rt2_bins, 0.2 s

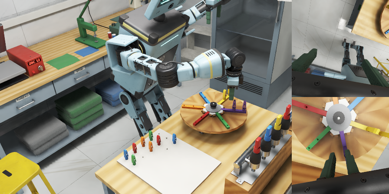R 572 -110 183, 0 0 -100, -42 91 0, 24. L 276 258 399, 0 0 -100, 0 -100 0, 110. Base. Camera 1044 -1263 1023, -55 62 -56, 78 61 -8

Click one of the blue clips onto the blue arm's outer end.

0 109 97 123 128 127 154 200 128 128 128 128 128 128 0 128 128 128
